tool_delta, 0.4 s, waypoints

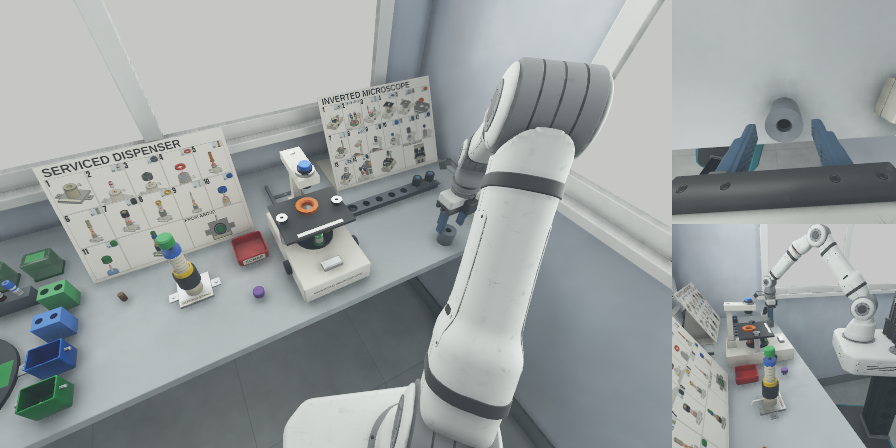R 315 610 587, -1 100 -1, 89 1 45, 60. Base. Camera 1525, 0 72 69, 100 0 0

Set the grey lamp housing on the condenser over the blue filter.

R500501534 B500500500
